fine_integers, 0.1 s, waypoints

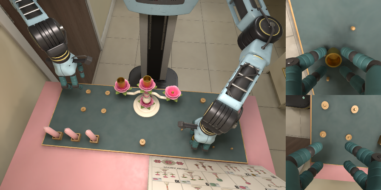R 447 -293 158, 0 0 -100, 99 13 0, 35, tips 19 -25 131, 19 26 131, -19 26 131, -19 -26 131. L 597 177 55, 0 0 -100, -100 8 0, 22, tips 19 19 131, 19 -19 131, -19 -19 131, -19 19 131. Base. Camera 783 -6 696, -48 -5 -87, -9 100 -1
44721,-29284,15823,20688,23641,30,3485,1900,-2479,13106,1857,2627,13136,-1857,2583,13139,-1857,-2614,13125,59671,17665,5505,21227,-23095,-25,2171,1885,1926,13108,1857,-1865,13080,-1857,-1876,13117,-1857,1906,13104,0,0,0

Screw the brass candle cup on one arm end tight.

44918,-20771,19852,17816,25882,17,2432,1900,-2086,13057,1857,2019,13075,-1857,2037,13039,-1857,-2068,13025,59658,17643,4557,21224,-23120,6,1121,1885,1232,13110,1857,-1341,13082,-1857,-1219,13121,-1857,1243,13105,54,-38,0
